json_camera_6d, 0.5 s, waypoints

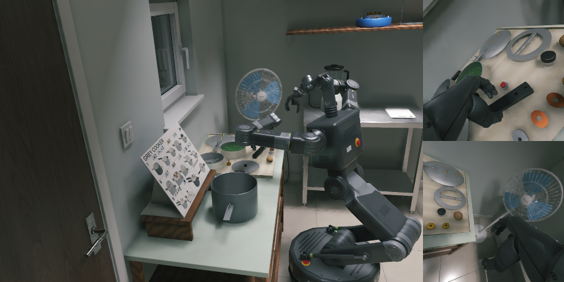R 539 -205 2261, 7 92 38, -63 -25 74, 63, tips 15 7 124, 24 86 125, 7 86 125, -10 41 65, -21 39 59. L 294 41 2120, 7 92 38, 87 13 -47, 37, tips 15 -21 125, 24 -73 125, 6 -73 125, -10 -40 66, -22 -39 60. Base. Camera 911, -7 -92 -38
{"right": {"position": [0.539, -0.205, 2.261], "rotation": [-0.776, 0.293, -0.559, -0.627, -0.252, 0.737], "gripper": 0.063, "thumb": [0.015, 0.007, 0.124], "index": [0.024, 0.086, 0.125], "middle": [0.007, 0.086, 0.125], "ring": [-0.010, 0.041, 0.065], "little": [-0.021, 0.039, 0.059]}, "left": {"position": [0.294, 0.041, 2.120], "rotation": [0.485, -0.362, 0.796, 0.872, 0.127, -0.473], "gripper": 0.037, "thumb": [0.015, -0.021, 0.125], "index": [0.024, -0.073, 0.125], "middle": [0.006, -0.073, 0.125], "ring": [-0.010, -0.040, 0.066], "little": [-0.022, -0.039, 0.060]}, "base": [0.000, 0.000, 0.000]}

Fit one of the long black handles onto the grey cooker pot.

{"right": {"position": [0.539, -0.205, 2.261], "rotation": [-0.775, 0.294, -0.559, -0.627, -0.252, 0.737], "gripper": 0.063, "thumb": [0.015, 0.008, 0.124], "index": [0.024, 0.086, 0.125], "middle": [0.006, 0.086, 0.125], "ring": [-0.010, 0.041, 0.065], "little": [-0.021, 0.039, 0.059]}, "left": {"position": [0.296, 0.062, 2.129], "rotation": [0.484, -0.363, 0.796, 0.873, 0.128, -0.472], "gripper": 0.038, "thumb": [0.015, -0.020, 0.125], "index": [0.024, -0.073, 0.125], "middle": [0.006, -0.073, 0.125], "ring": [-0.010, -0.040, 0.065], "little": [-0.021, -0.039, 0.060]}, "base": [0.000, 0.000, 0.000]}
